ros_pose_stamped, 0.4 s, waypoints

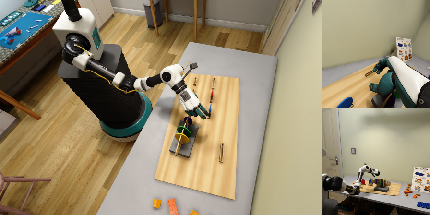R 709 -457 172, 51 -11 -85, 29 -91 29, 35, tips 15 22 124, 24 72 125, 6 72 126, -10 40 66, -21 39 60. Base. Camera 641 -863 864, -15 52 -84, 99 7 -14
pose: {position: {x: 0.7086, y: -0.4573, z: 0.1724}, orientation: {x: 0.945, y: 0.180, z: 0.251, w: 0.108}}
gripper: {position: 0.0347}
thumb: {thumb_x: 0.0153, thumb_y: 0.0221, thumb_z: 0.1242}
index: {index_x: 0.0239, index_y: 0.0719, index_z: 0.1255}
middle: {middle_x: 0.0063, middle_y: 0.0718, middle_z: 0.1257}
ring: {ring_x: -0.0095, ring_y: 0.0401, ring_z: 0.0664}
little: {little_x: -0.0211, little_y: 0.0394, little_z: 0.0601}
base: {forward: 0.0000, left: 0.0000, turn_left: 0.000}

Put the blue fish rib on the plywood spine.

pose: {position: {x: 0.7227, y: -0.4379, z: 0.1686}, orientation: {x: 0.895, y: 0.371, z: 0.248, w: 0.001}}
gripper: {position: 0.0348}
thumb: {thumb_x: 0.0155, thumb_y: 0.0213, thumb_z: 0.1250}
index: {index_x: 0.0238, index_y: 0.0716, index_z: 0.1255}
middle: {middle_x: 0.0063, middle_y: 0.0719, middle_z: 0.1257}
ring: {ring_x: -0.0095, ring_y: 0.0401, ring_z: 0.0662}
little: {little_x: -0.0209, little_y: 0.0395, little_z: 0.0601}
